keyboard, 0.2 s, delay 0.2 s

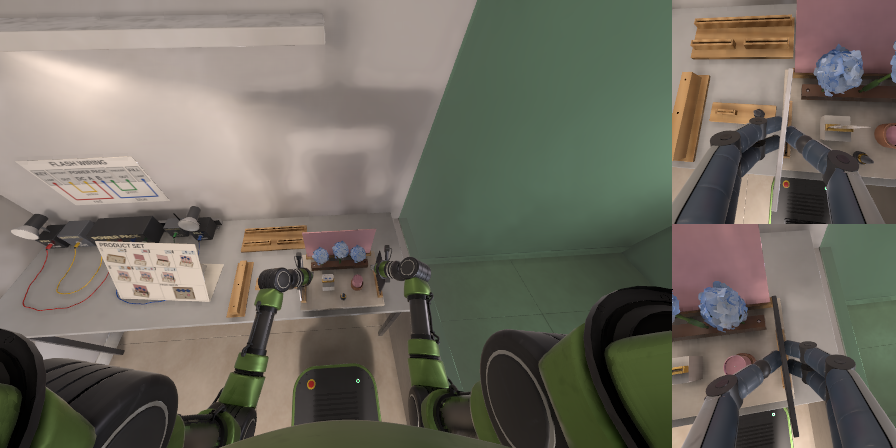R 192 843 415, 8 86 51, 100 -9 0, 0, tips 0 -9 144, 12 6 146, -12 7 146. L -142 841 381, -13 86 49, 99 12 4, 0, tips 0 8 145, 12 -8 146, -12 -8 145. Base. Camera 1830, 0 80 60, 100 0 0

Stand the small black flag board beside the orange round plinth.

L> a1 f1 w1
